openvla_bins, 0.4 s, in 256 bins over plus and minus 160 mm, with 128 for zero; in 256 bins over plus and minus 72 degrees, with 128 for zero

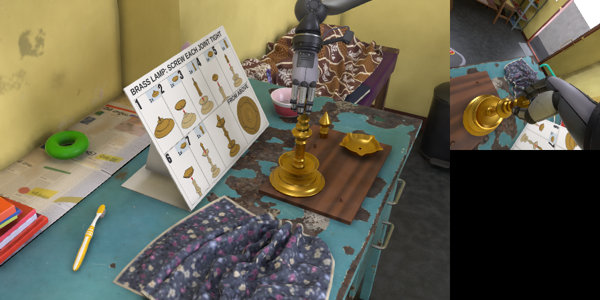R 173 -93 1086, 1 82 57, -20 56 -80, 20, tips 13 23 104, 17 56 105, 3 57 105, -11 51 102. Base. Camera 734, 1 -83 -55

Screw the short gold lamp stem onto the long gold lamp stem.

127 129 126 127 166 155 18 128 128 128 128 128 128 128 128 128 128 128 128 128 128 128
